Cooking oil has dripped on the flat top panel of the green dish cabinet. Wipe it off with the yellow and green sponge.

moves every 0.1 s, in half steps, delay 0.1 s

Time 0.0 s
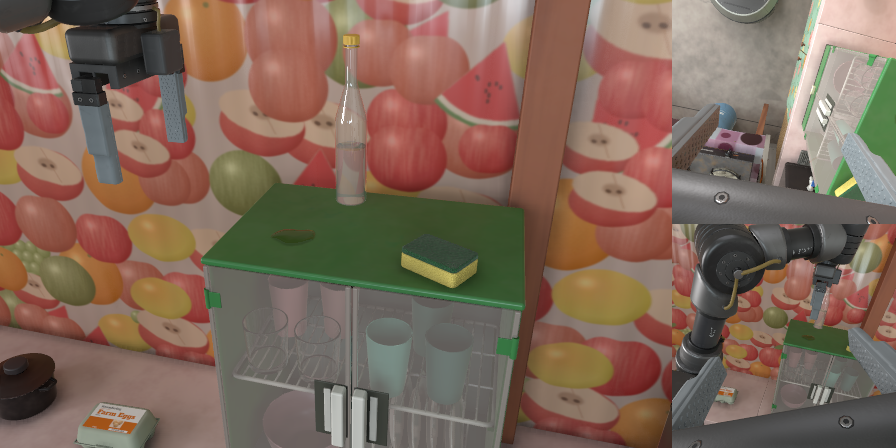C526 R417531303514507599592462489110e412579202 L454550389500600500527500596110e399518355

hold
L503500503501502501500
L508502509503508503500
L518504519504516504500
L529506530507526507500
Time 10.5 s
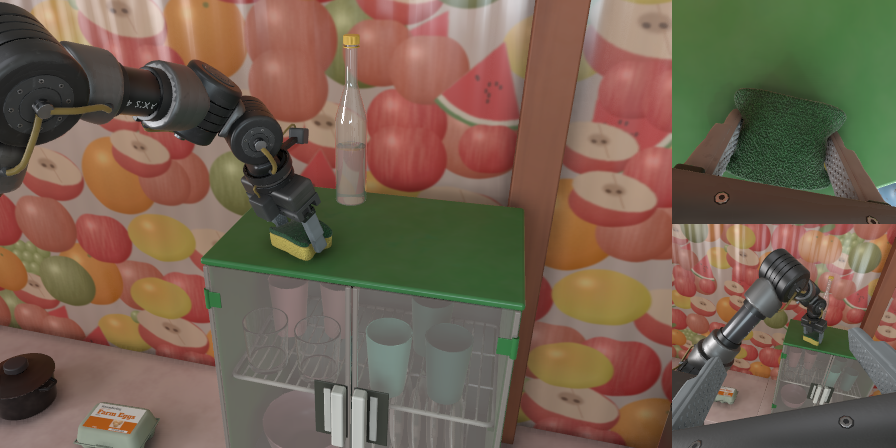C526 R417531303514507599592462489110e412579202 L485608457528592529573500431069e427528387

L441504560
L451502556
L470502549e488498539
L493502544e495504538
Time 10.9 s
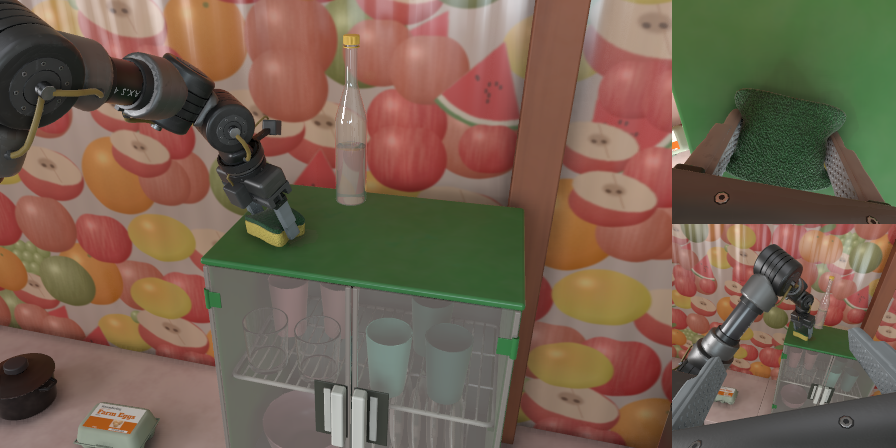C526 R417531303514507599592462489110e412579202 L475609468528592529573500431069e424526394

L515504530
L534504514
L548504492
L557502469
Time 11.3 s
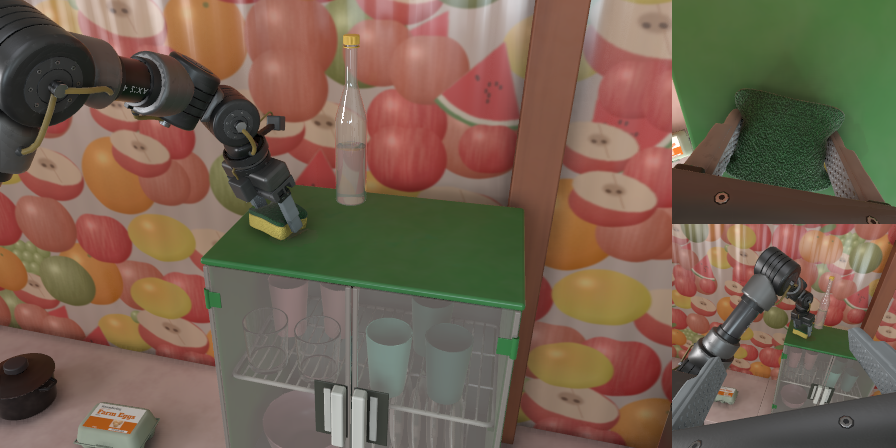C526 R417531304514507599592462489110e412579202 L479609472527592529573500432069e426528398

L564502451
L564502443
L560502441
L551502444
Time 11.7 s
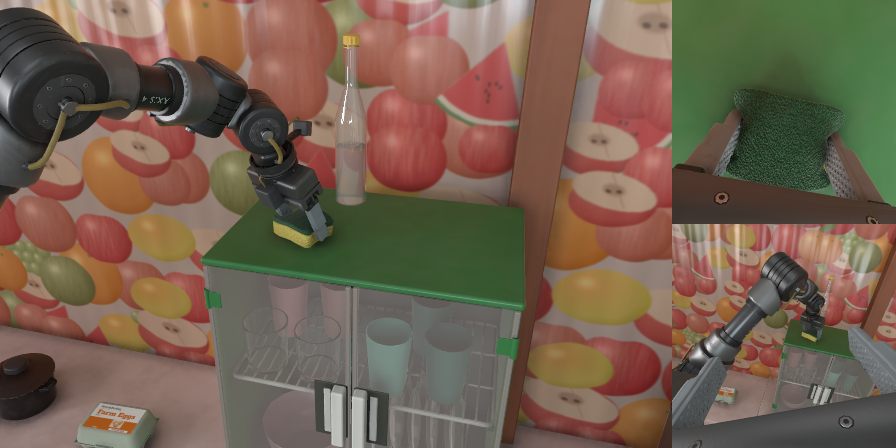C526 R417531303514507599592462489110e412579202 L491608462527592529573500432069e431531392

L532504449
L512502455
L488502467
L469502483e480484486
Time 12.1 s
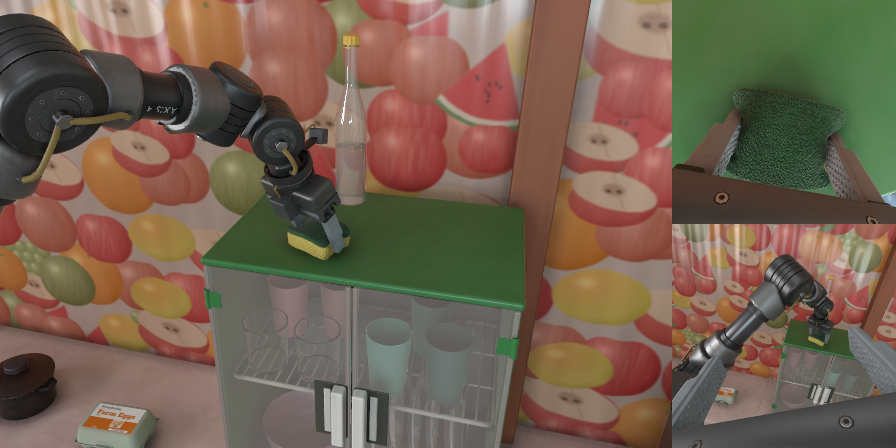C526 R417531304514507599592462489110e412579202 L494609454527592530573500432069e431530385

L455502508e476484501
L447502529e476486515
L442502549e479488527
L439504557e480488534
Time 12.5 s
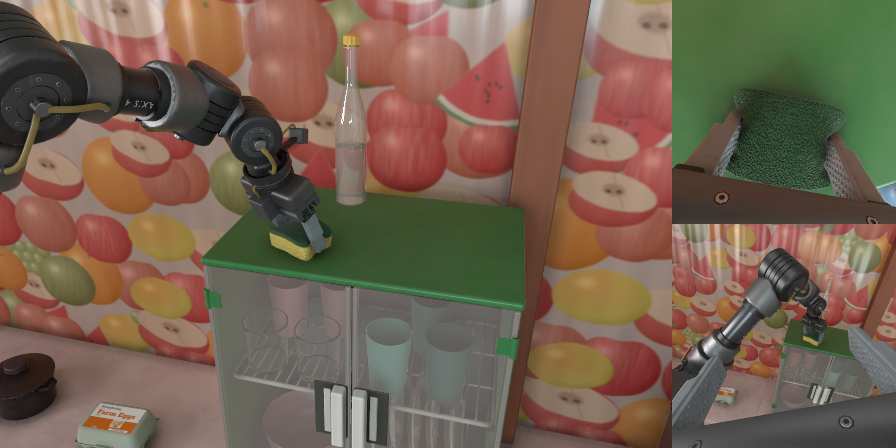C526 R417531303514507599592462489110e412579202 L485608458528592529573500431069e427527387

L443504559e481492535
L450502555e484496535
L470502549e491502537
L493502544e501506535
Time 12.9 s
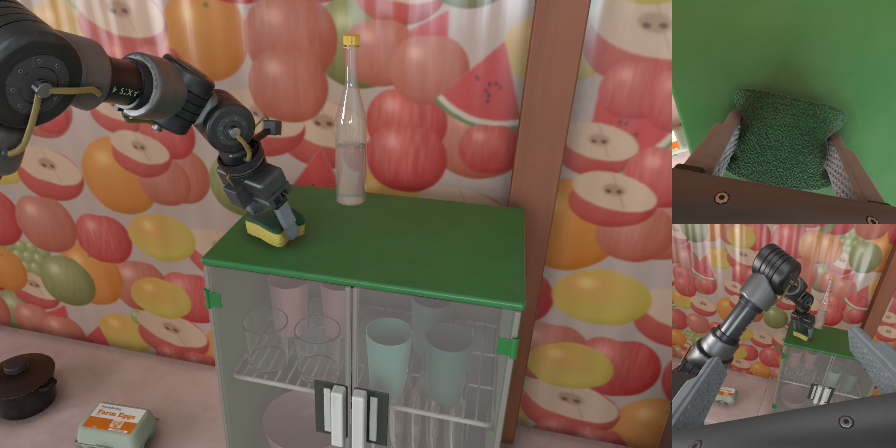C526 R417531303514507599592462489110e412579202 L475609468528592529573500431069e423526394

L515504530e510510527
L532504513
L547504491
L558502468
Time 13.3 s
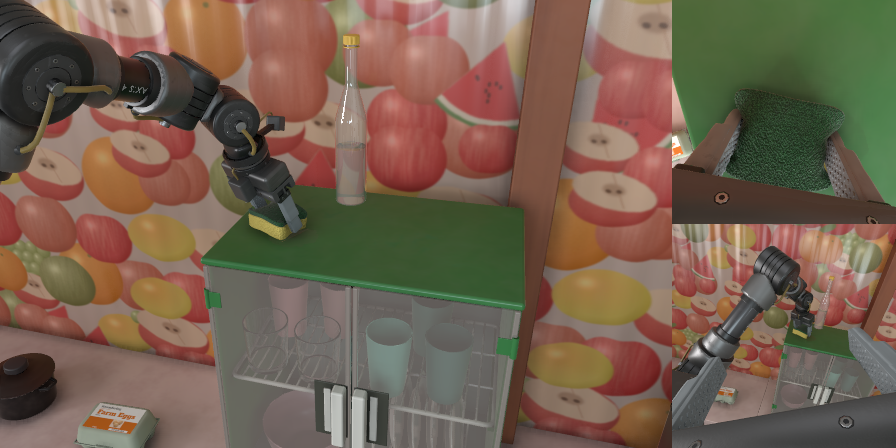C526 R417531304514507599592462489110e412579202 L479609472527592529573500432069e426528398

L570502448
L574502436
L577502430
L576496429
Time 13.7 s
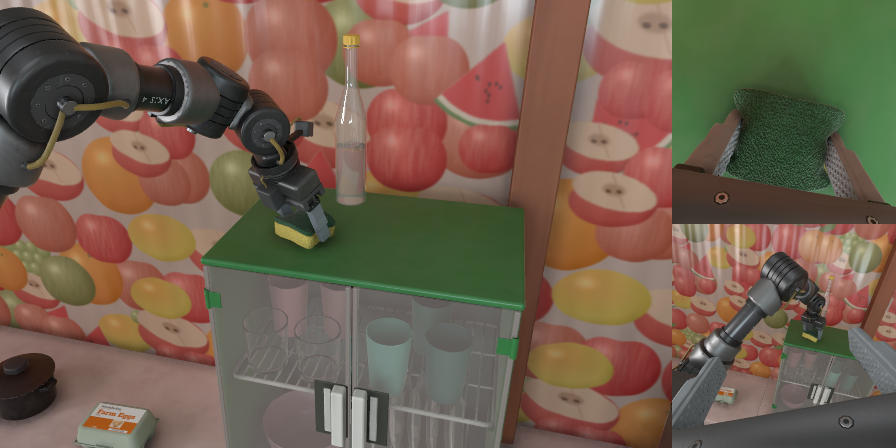C526 R417531303514507599592462489110e412579202 L493609461527592529573500432069e431531391

L570476437
L559454445
L541450462
L524460473
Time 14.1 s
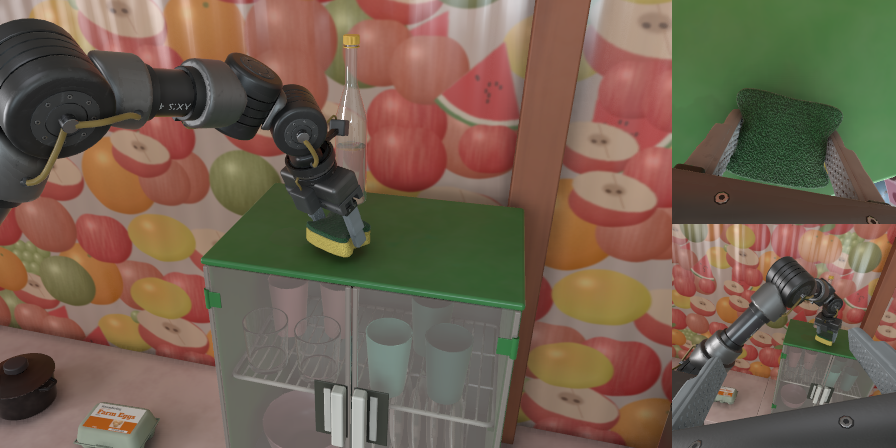C526 R418531303514507599592462489110e412579202 L504602450527592529573500432069e433532387

L510478487
L504490496
hold
hold
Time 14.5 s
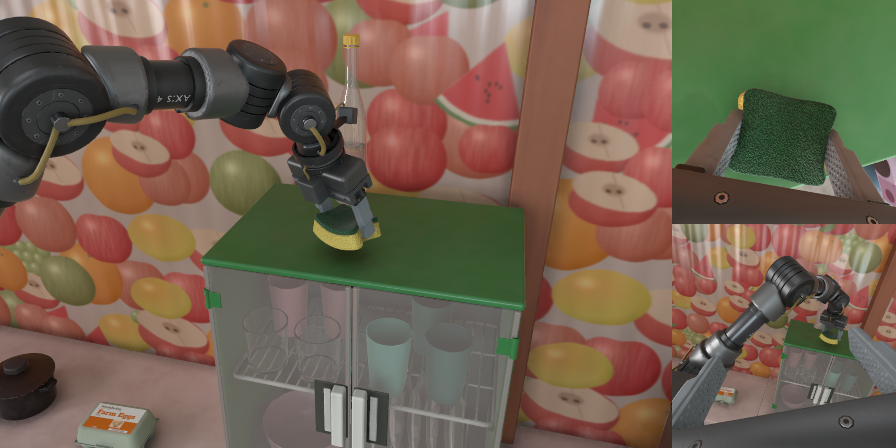C526 R417531303514507599592462489110e412579202 L506599448527592529573500432068e433531386

hold
hold
hold
L511498494
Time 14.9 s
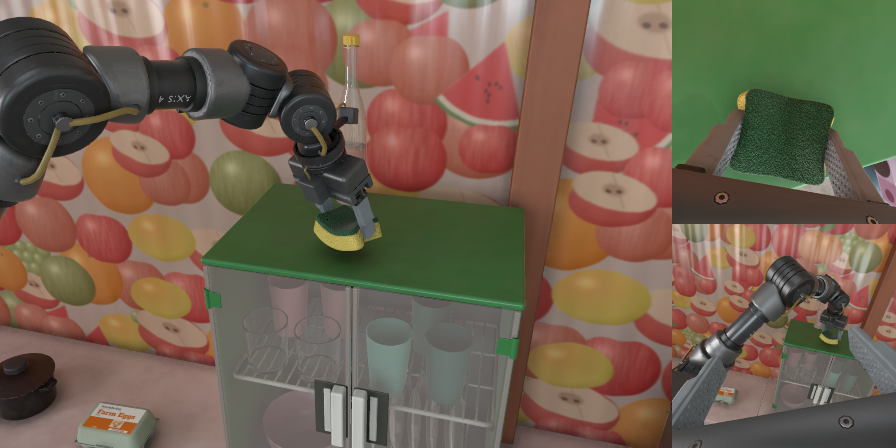C526 R417531303514507599592462489110e412579202 L506599448527592529573500432068e433531386

L528496489
L557494481
L579494472
L595496466
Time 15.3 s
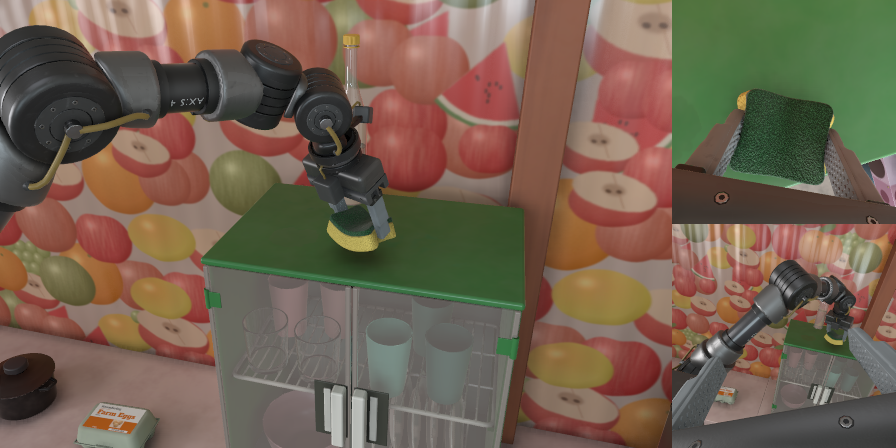C526 R417531303514507599592462489110e412579202 L515598445527592529573500432068e437535388

L599500464
L592510468
L581522471
L558536479
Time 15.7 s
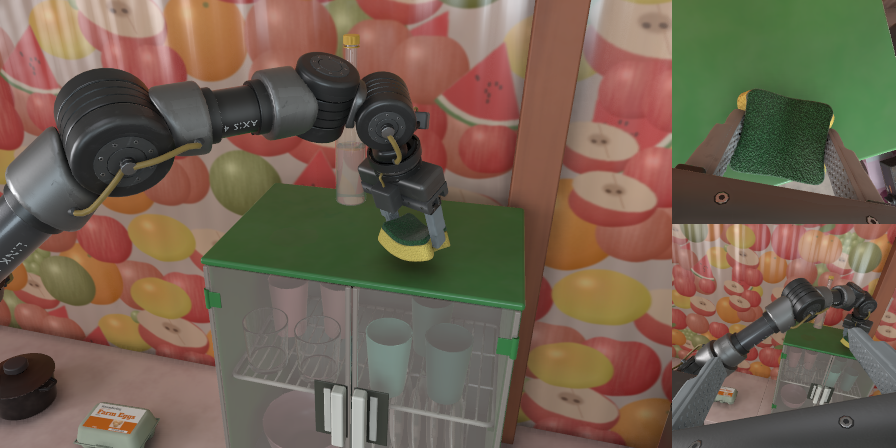C526 R418531303514507599592462489110e412579202 L534600438527592529573500432068e448547394

L537544486
L516538493
L504526496
hold
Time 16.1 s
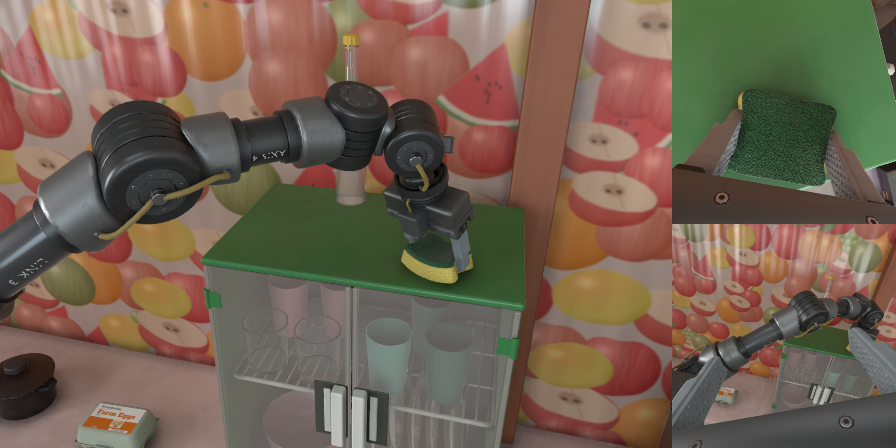C526 R417531303514507599592462489110e412579202 L539607436527592529573500432069e452553394

hold
L503504500
hold
hold
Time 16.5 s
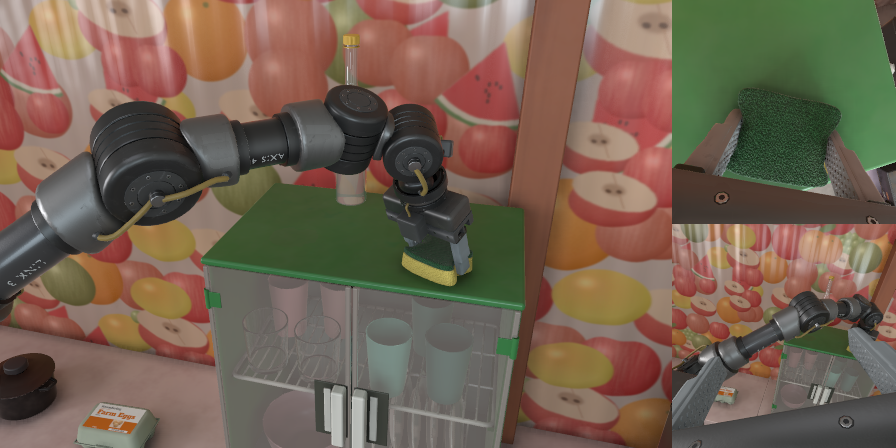C526 R417531303514507599592462489110e412579202 L539607436527592529573500432069e452553394

hold
L500500500500500500536
hold
hold
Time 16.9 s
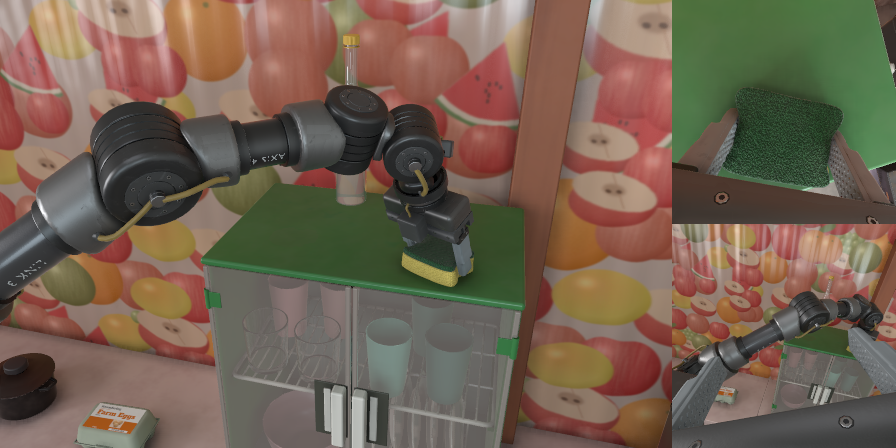C526 R417531303514507599592462489110e412579202 L539607436527592529573500432089e452553394

hold
hold
hold
L496492499500500500505
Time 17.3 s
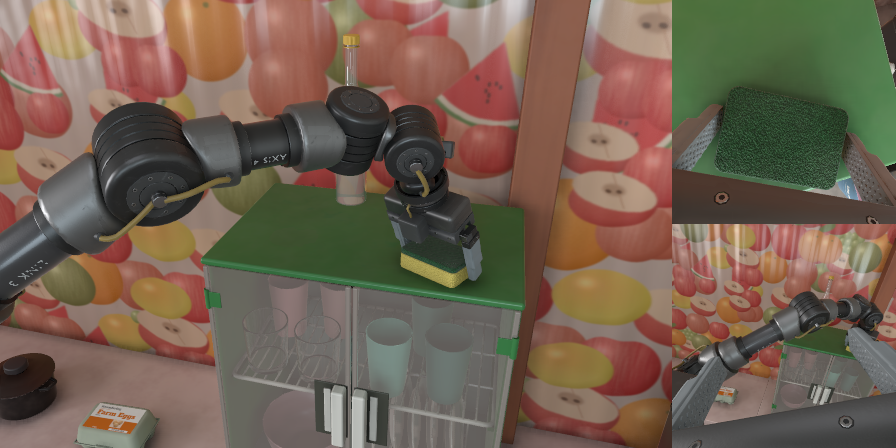C526 R417531303514507599592462489110e412579202 L539608436527592529573500432105e452553394

L494480494
L490456490
L480428486
L470408481
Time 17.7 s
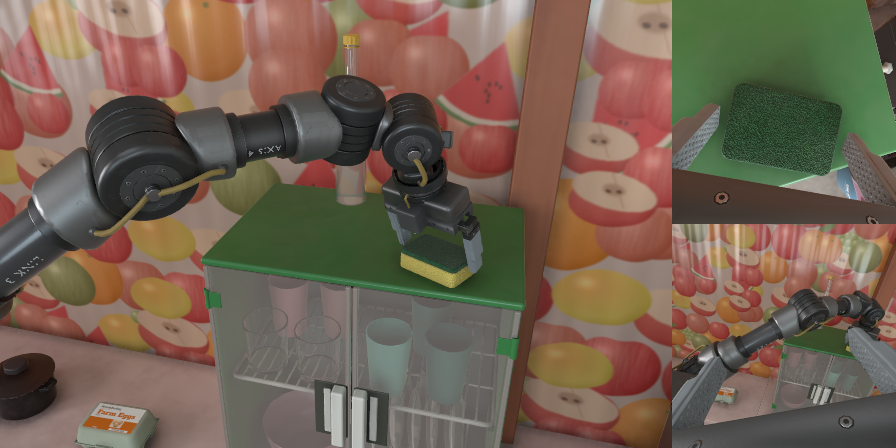C526 R418531304514507599592462489110e412579202 L537600434527592529573500432110e450549393

L462400481
L459402481
L461412485
L469432491
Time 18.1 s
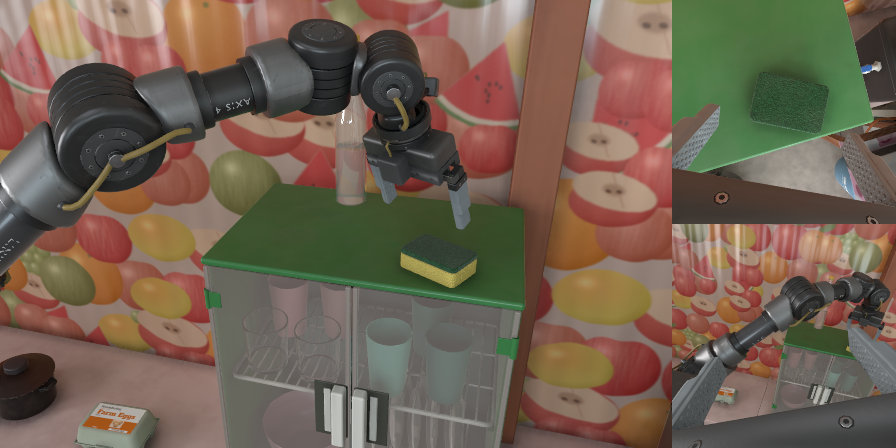C526 R417531303514507599592462489110e412579202 L529581431528592529573500431110e442541392

L480456494
L492476497
L497490500
hold
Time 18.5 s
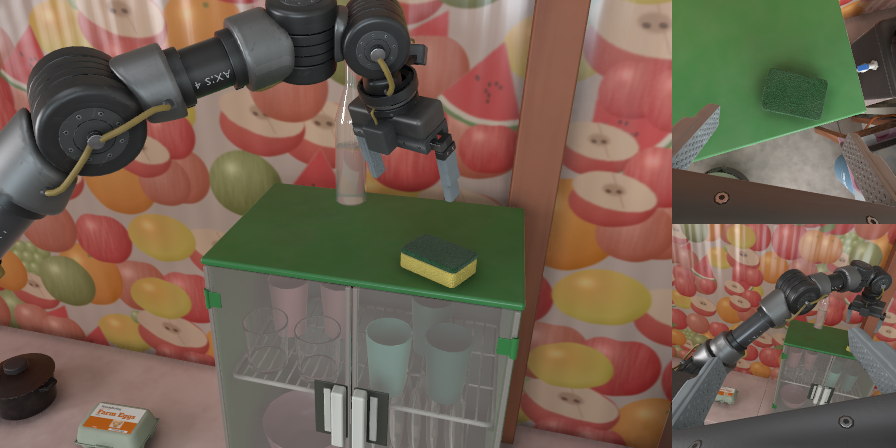C526 R417531303514507599592462489110e412579202 L527574430527592529573500432110e440538392

hold
L499500499
hold
hold
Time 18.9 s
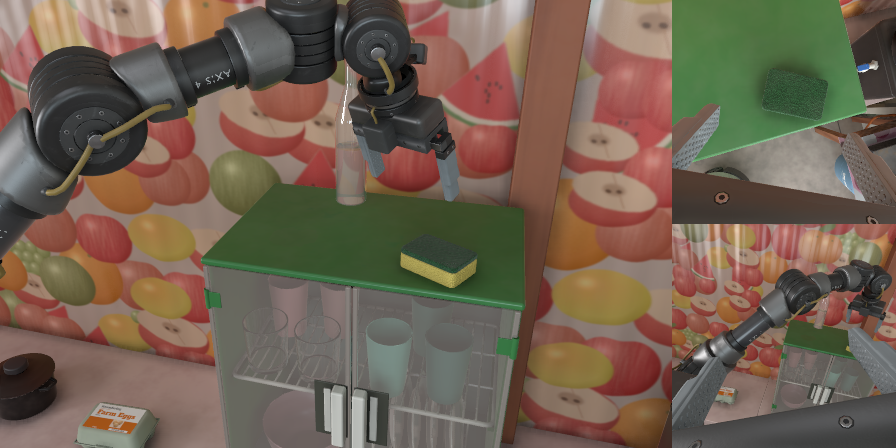C526 R417531303514507599592462489110e412579202 L527574430527592529573500432110e440538392

hold
hold
hold
hold
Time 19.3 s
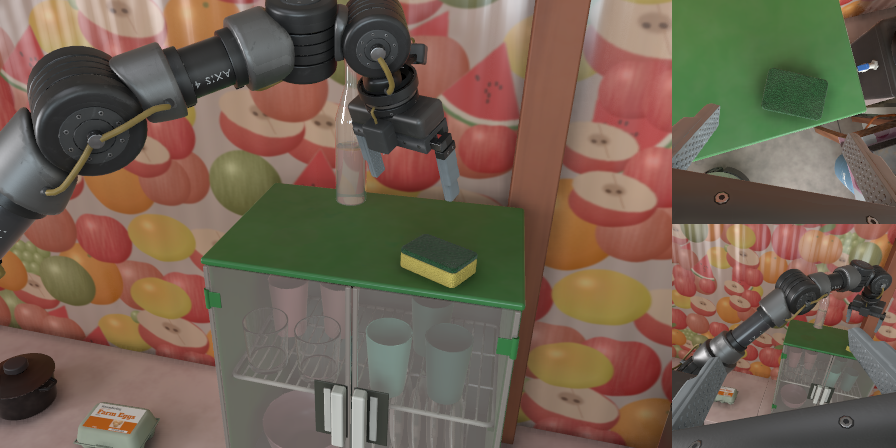C526 R417531303514507599592462489110e412579202 L527574430527592529573500432110e440538392

hold
hold
hold
hold
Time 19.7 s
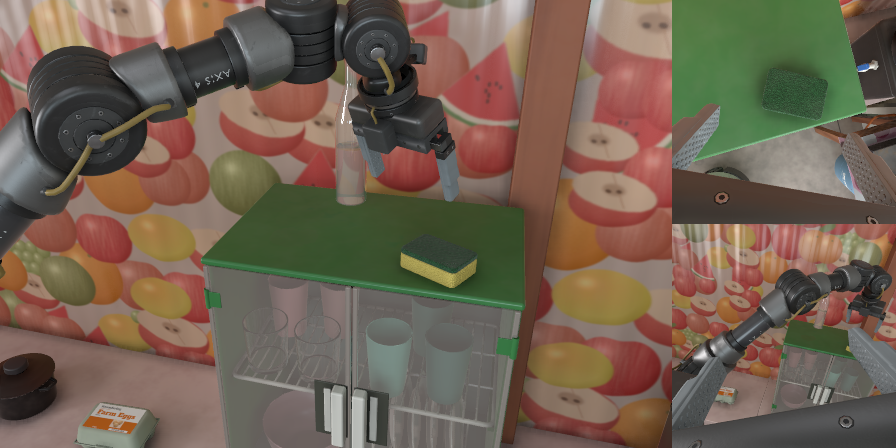C526 R417531303514507599592462489110e412579202 L527574430527592529573500432110e440538392

hold
hold
hold
hold
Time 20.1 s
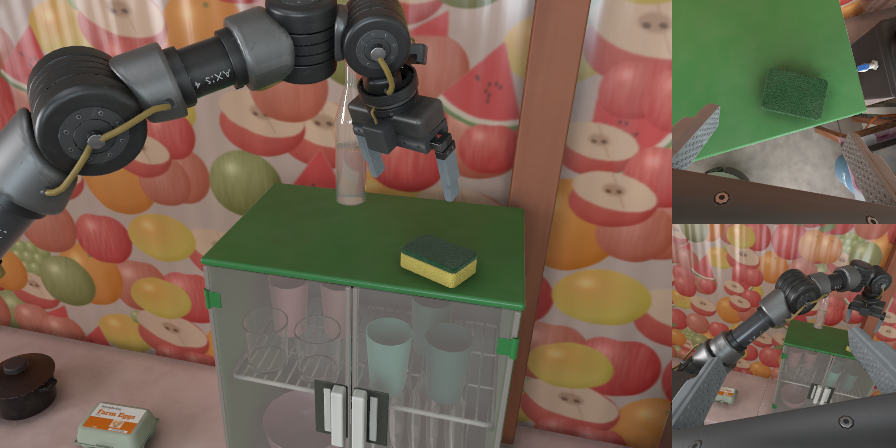C526 R417531303514507599592462489110e412579202 L527574430527592529573500432110e440538392

done
